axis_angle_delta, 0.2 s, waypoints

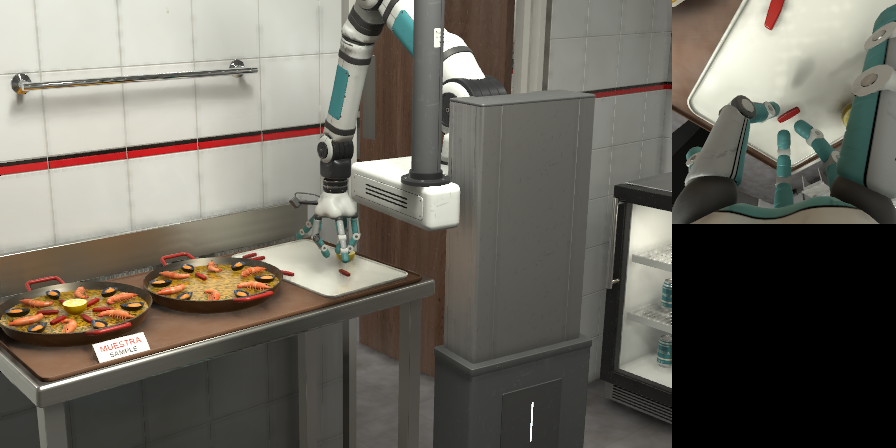R 493 71 72, 1 1 -100, 2 -100 -1, 27, tips 0 -22 147, 113 -37 129, 13 17 146, -13 18 147, -113 -37 129. Base. Camera -1373 1090 705, 85 -46 -26, -48 -88 0

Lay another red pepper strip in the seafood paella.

position: -0.6 -2.2 -0.5; rotation: -0.42 0.26 -0.87 1.2; gripper: 2.7; thumb: 0.0 -0.1 0.0; index: 0.0 0.0 0.0; middle: 0.0 0.0 0.0; ring: 0.0 0.0 0.0; little: -0.1 0.0 -0.1
base: 0.0 0.0 0.0
